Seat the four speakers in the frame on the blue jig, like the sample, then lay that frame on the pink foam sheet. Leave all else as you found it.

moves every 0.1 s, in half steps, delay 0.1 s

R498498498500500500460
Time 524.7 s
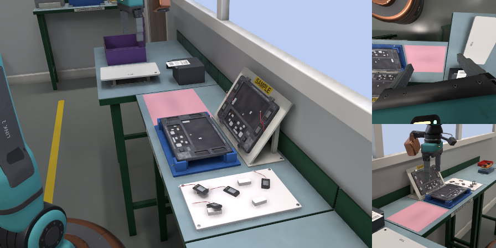C529 R453573535500600500450500587110

R504500486500498500460
R510504469500494500460
R522512440500486500460
R533520411502476498462
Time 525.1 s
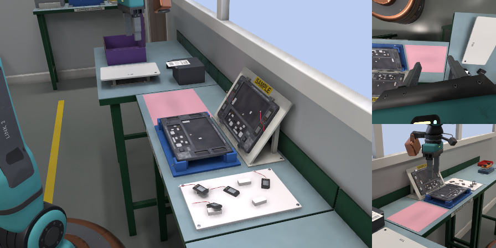C529 R454574533500600500449500586056

R544526391502468496500
R550530377507462493500
R550532371507460489500
R551532367510458485500
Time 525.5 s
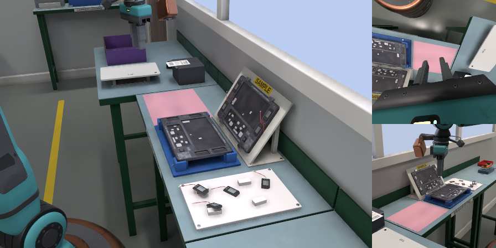C529 R461579516501600502435499576028

R551532367510458481500
R553532368511458479500
R553534368509458475500
R553534368507458475500
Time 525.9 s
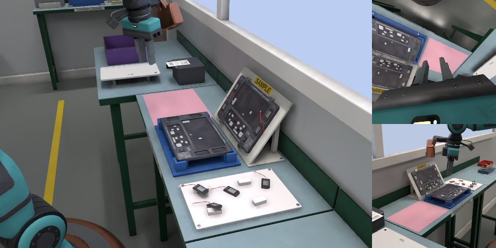C529 R469584496509599510419502558028

R551534367503458474500
R553534368497458475500
R553534366491458477500
R553534366486460482500
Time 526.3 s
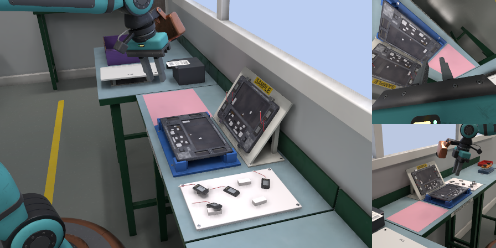C529 R479591472520597515407514535028

R553534364481460488500
R553534364474460495500
R555534364469458502500
R555534364467458510500
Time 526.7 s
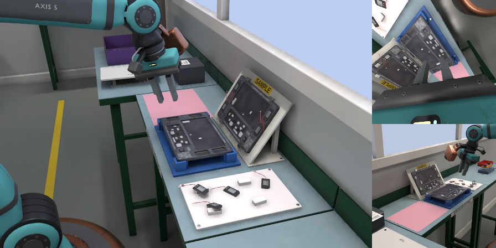C529 R487596453523597511403521515028

R555536364467458518500
R556536362467458524500
R556536362468458528500
R555534364470460531500
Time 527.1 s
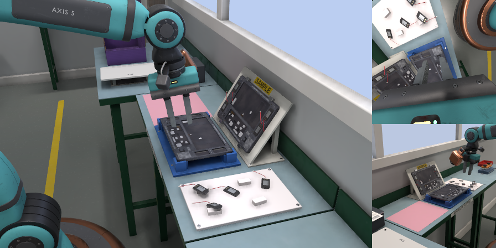C529 R496602431512599498401512488028

R555536366474460531500
R555538366478460530500
R550550375483460526500
R544564391487460523500
